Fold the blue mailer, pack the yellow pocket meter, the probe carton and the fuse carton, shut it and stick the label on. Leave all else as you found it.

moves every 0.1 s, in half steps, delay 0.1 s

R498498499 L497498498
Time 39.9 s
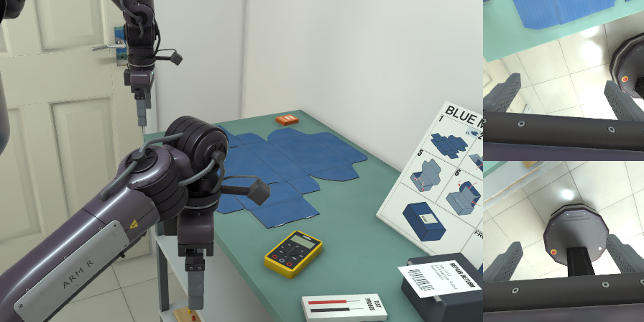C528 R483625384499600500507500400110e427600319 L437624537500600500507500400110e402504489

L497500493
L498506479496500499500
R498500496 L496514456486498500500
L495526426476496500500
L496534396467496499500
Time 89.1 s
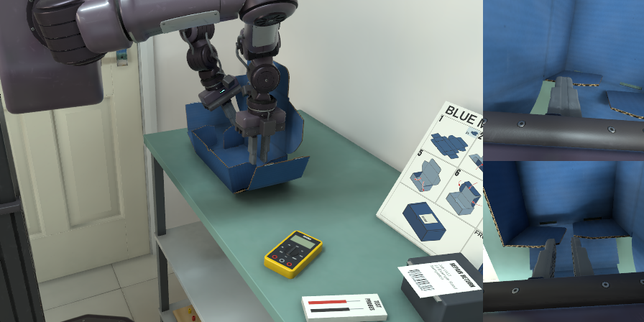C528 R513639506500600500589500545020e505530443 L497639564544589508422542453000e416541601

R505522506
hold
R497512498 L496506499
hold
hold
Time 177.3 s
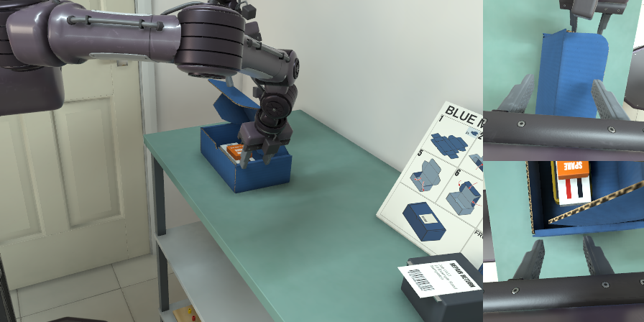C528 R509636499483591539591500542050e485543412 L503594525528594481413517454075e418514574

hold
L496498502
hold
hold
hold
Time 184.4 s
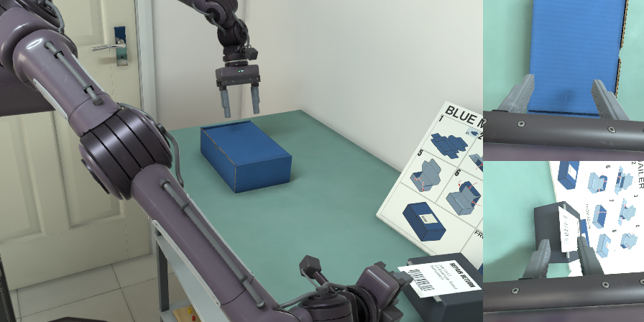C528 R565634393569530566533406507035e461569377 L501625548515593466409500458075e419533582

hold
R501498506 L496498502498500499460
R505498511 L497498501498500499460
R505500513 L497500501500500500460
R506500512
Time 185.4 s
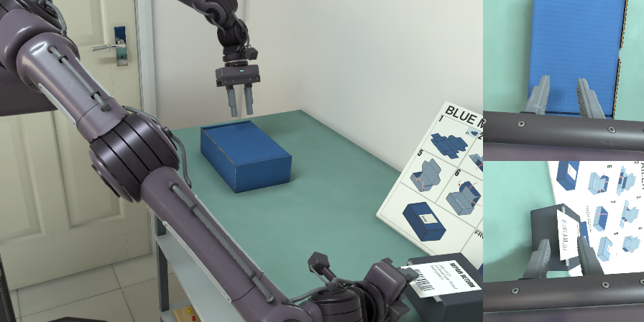C528 R570636397569530566534406507035e464574383 L501625548515593466409500458027e418533582

R514504519
R514502519
R512502518
R505500513
hold
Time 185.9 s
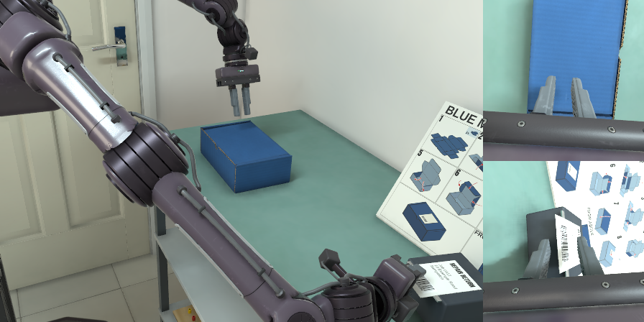C528 R575638402569530566534406508035e465580389 L501625548515593466409500458020e418533582

hold
R494496501
hold
hold
hold
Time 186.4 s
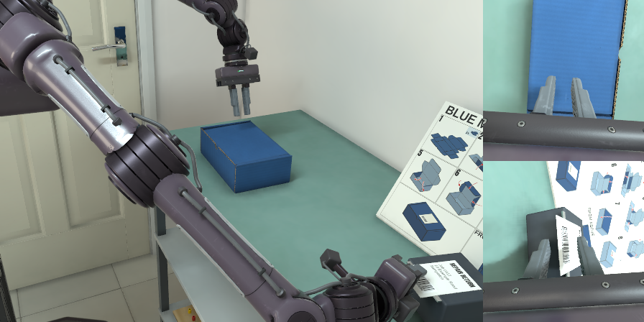C528 R575638402569530566534406508035e465580389 L501625548515593466409500458020e418533582

hold
R493492503
R492492502e501504506
hold
hold
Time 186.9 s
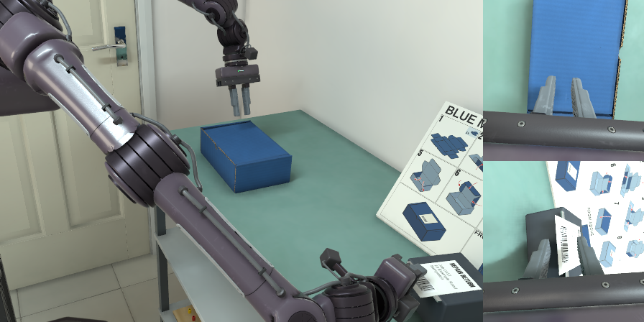C528 R574638402569530566534406507035e465580389 L501625548515593466409500458020e418533582

hold
R493496503500500500465
hold
R495494504
hold
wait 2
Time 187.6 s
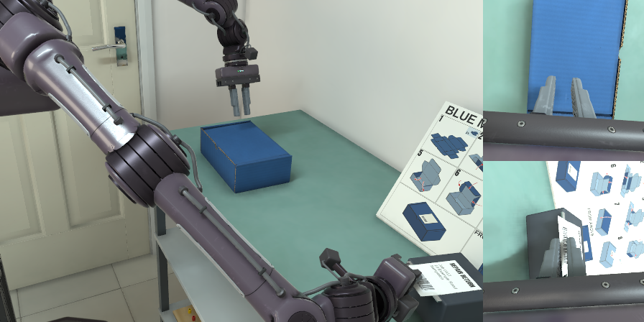C528 R574637402569529566533406507002e466580389 L501625548515593466409500458020e418533582

R493502503
R492478504e503456471
R489452502e503414446
R484428499e490398437
R481412496e471404436
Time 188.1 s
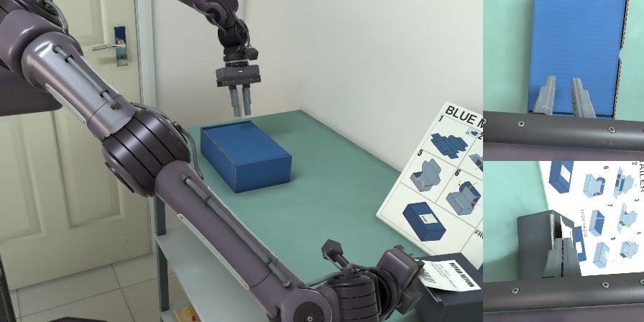C528 R574628402569530566533406507000e465564378 L502626548515593466409500458020e418533582

R473412515e454420439
R462432544500498500500e446446448
R455456569500496500500
R451480583500494500500
R448494586
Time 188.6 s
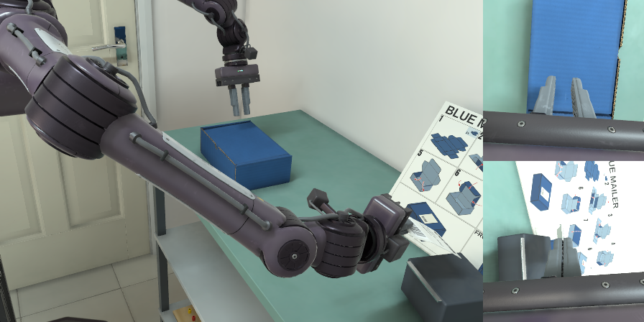C528 R564613414568529567533406508000e450550365 L501625548515593466409500458020e418533582

R448498586500496500500
R447498585500494500500
R447498585500494500500
R448498586500494500500
R448498586500494500500
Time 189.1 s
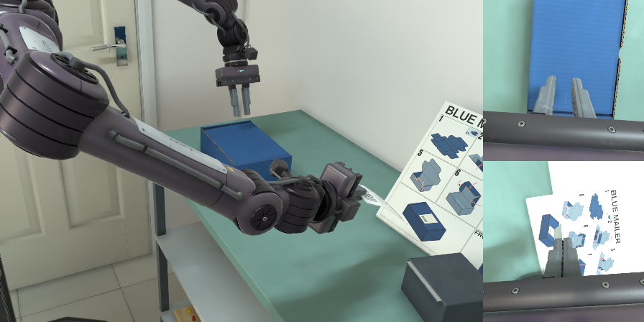C528 R550613438565530570533406509000e446549362 L501625548515593466409500458020e418533582

R448498586502494501500
R448500586500494500500
R448498583500494500500
R448498583500494500500
R447500585500494500500
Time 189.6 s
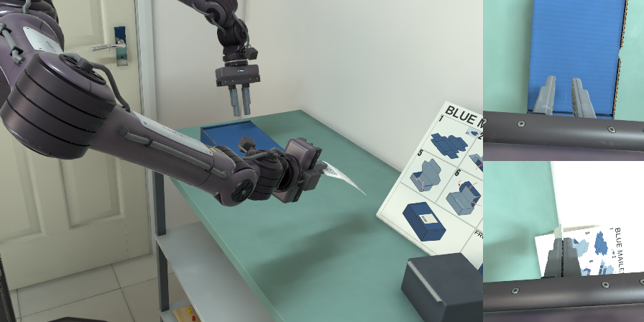C528 R536613461561530573533406511000e450550364 L501625548515593466409500458020e419533582

R449498584
R449498584500496500500e543508529
R447500585500494500500e548504536
R448498586501494498500e547508537
R448500583500494500500
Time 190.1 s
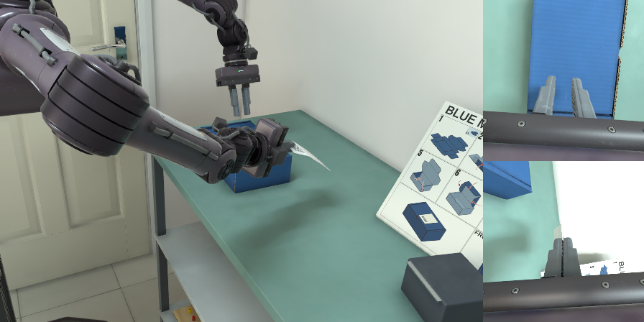C528 R523613485558529576532406512000e460552372 L501625548515593466409500458020e419533582

R448500583
R448498583500496500500
R447498585
R449500584501496498500e550516566
R449502584
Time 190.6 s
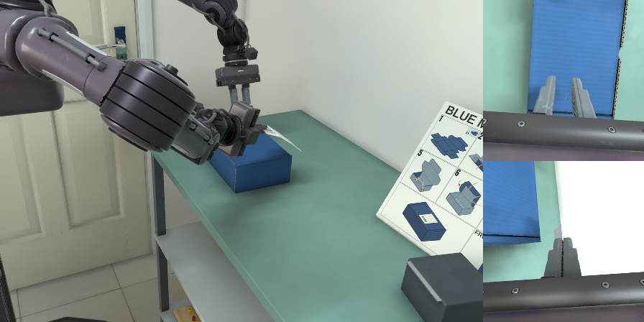C528 R509614508554529579532406513000e472557386 L501625548515593466409500458020e419533582

R449500584498496499500
R452508574
R463520557
R475522536
R488510514
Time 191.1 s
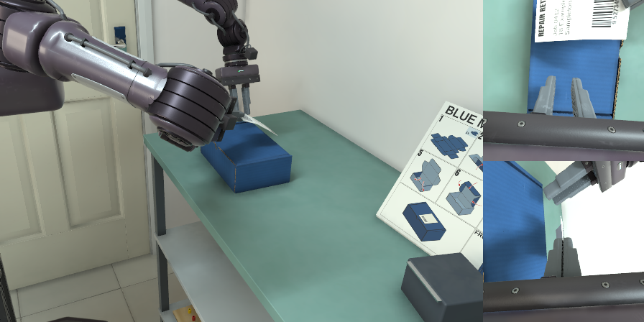C528 R499617526553530579531406515000e480564403 L501625548515593466409500458020e418533582

hold
hold
hold
hold
R498500499
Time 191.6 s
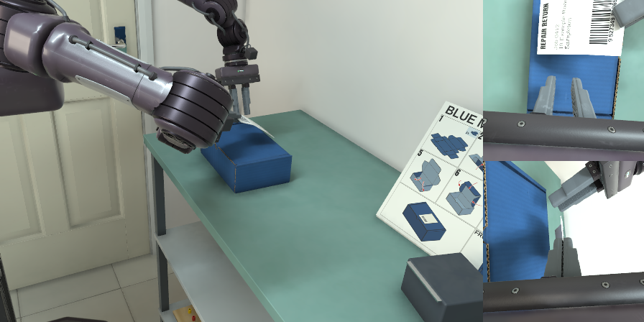C528 R498618526553530579531406514000e480565403 L501625548515593466409500458020e418533582

R499502497
R501504496
hold
hold
hold
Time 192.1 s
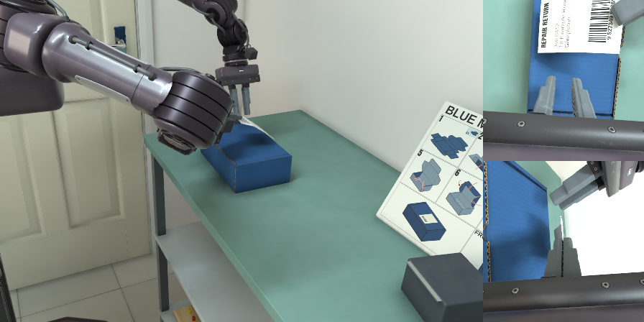C528 R499619526553530579531406514000e480565403 L501625548515593466409500458020e418533582

R497510501e504502512
R497522501e503508514
R496526499e501512513
R495528497
R493526495
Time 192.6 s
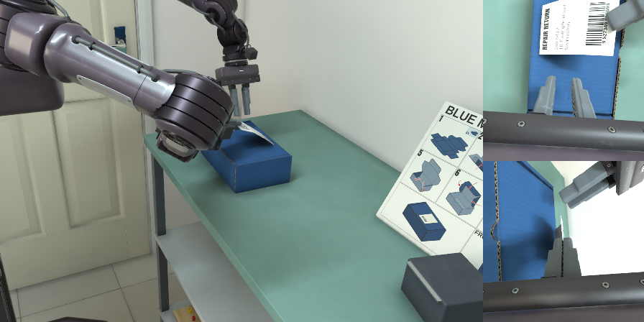C528 R498624526553530579531406514000e480567405 L501625548515593466409500458020e418533582

R488524497 L499498494
R488524497 L510500478
R487524494 L522504461
R488524492 L526506455
R489524495 L527504453
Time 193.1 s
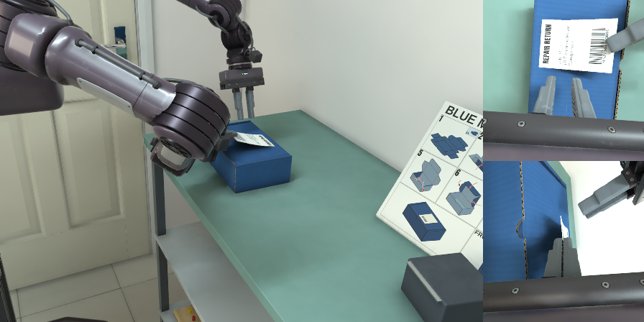C528 R496632524553530579531406515000e479572406 L506626541515593466409500458020e423534577

R492514497 L526506455e532508457
R496502499 L525510457
L519520465
L512530472
L506532485
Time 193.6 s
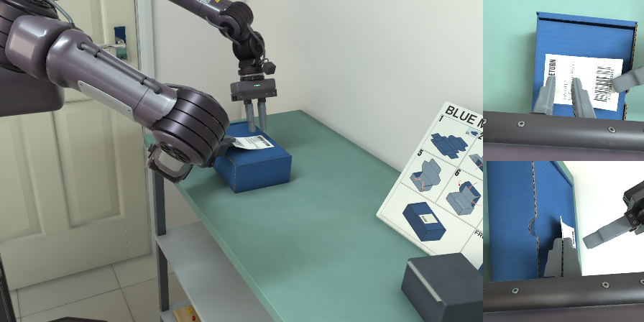C528 R495633524553530579531406514000e478573407 L513632530515593466409499458020e430538568

L501526496
L497518501
L496512502
L496510502
L496510502
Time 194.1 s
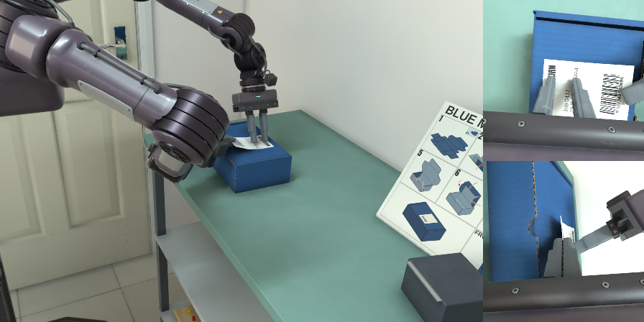C528 R495633524553530579531406514000e478573407 L513636530515593466409500458021e431542566

hold
hold
R496498499500500500514
hold
hold
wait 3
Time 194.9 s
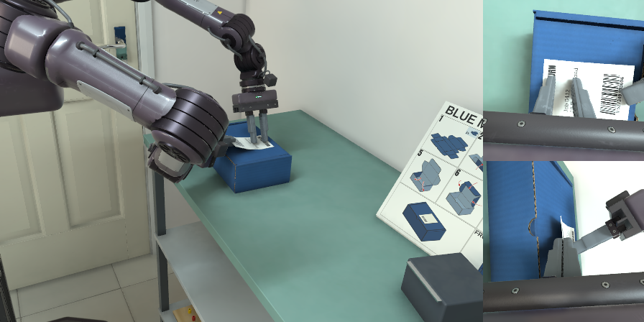C528 R495633524553530579531406514001e478573407 L513636530515593466409500458021e431542566

hold
hold
hold
R488498497e501498503
R475496490e500498500 L494506501
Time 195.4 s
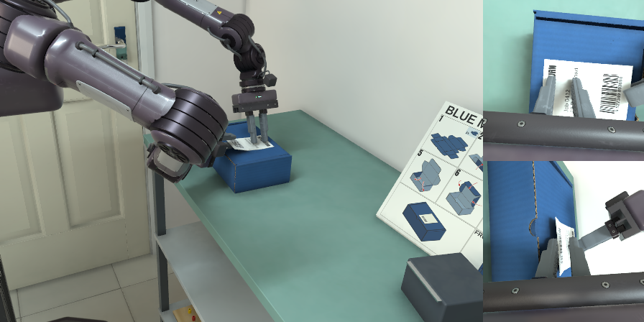C528 R494633524553530579531406514014e478573407 L513636530516593466409500458020e431542566

R470494484 L493492500
R474494477 L489478498
R478488465 L481466492
R483484450e479496446 L466468486
R497480437 L455478481
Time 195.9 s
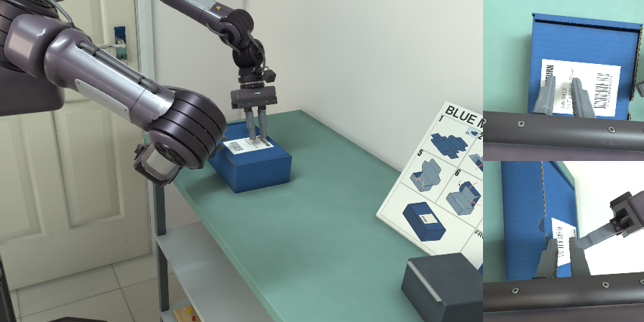C528 R488631515553530579531406515014e475572399 L510631528516593466409500458020e429538570

R510478429 L450490478
R519476430e463464423 L456506482
R523480431e454466425 L464518485
R526482430e456460433 L475526490
R526482430 L487526498
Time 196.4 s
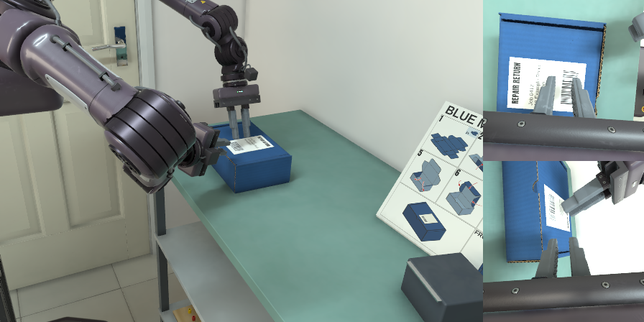C528 R494625495553530579531406515014e464562378 L499634523515593466409500458020e425538576

R526482430 L494520501
R525482435 L497514501
R514488461 L497510501
L496510502
hold
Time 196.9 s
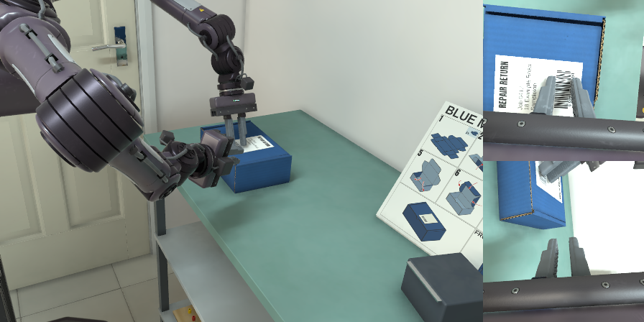C528 R499622482553530579531406514014e455555368 L499637523516593466409500458020e425540576

L496510502
hold
hold
R497498501500500500540 L496500502500500500540
R497498501500500500540 L494486501500500500540e501488496
R497498501500500500540 L496462502499500502540e497476501
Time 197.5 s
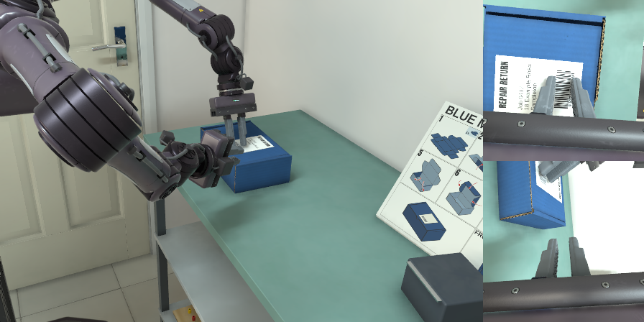C528 R499622482553530579531406514014e454555368 L499637523516593466409501458020e425539576

R497498501500500500540 L493438503500500500540e492466504
R496498499500500500540 L488428511500500500540e485462511
R494498501500500500532 L481430521500500500540e475460519
L471440536500500500529
L460452548
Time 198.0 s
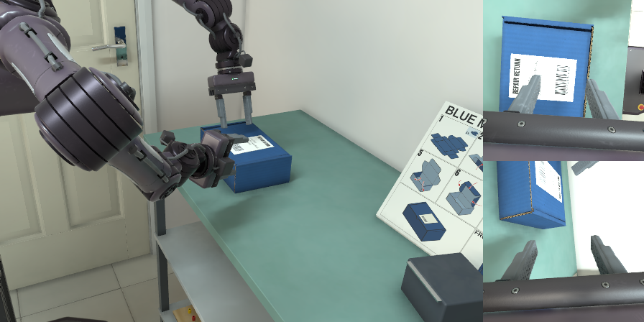C528 R499622482553530579531406514080e455555368 L496620527516593466409501458073e418529582

L455464554
L453474558
L452478559
L452478559
L455482554e454488524
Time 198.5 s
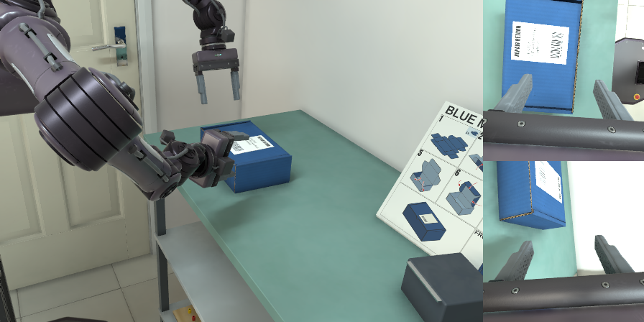C528 R499622482553530579531406514080e455555368 L484611542516593466409501458080e403525593

L465486544e464488517
L480490525
hold
hold
hold
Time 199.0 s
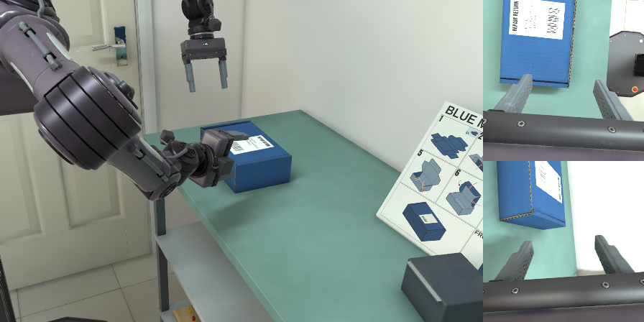C528 R499622482553530579531406514080e455555368 L479609550516593466409500458080e397523595

hold
hold
hold
hold
hold
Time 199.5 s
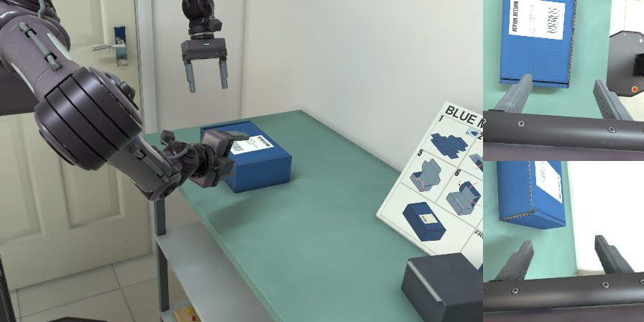C528 R499622482553530579531406514080e455555368 L479609550516593466409500458080e397523595

hold
hold
hold
hold
hold
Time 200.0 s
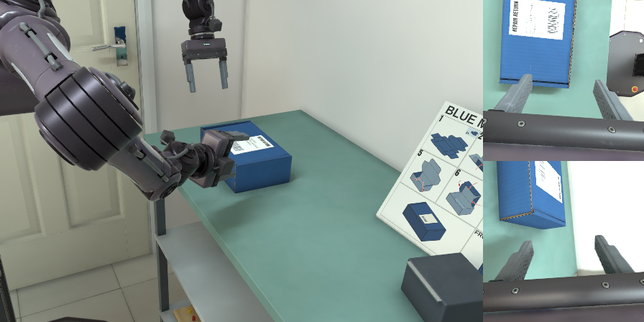C528 R499622482553530579531406514080e455555368 L479609550516593466409500458080e397523595

done
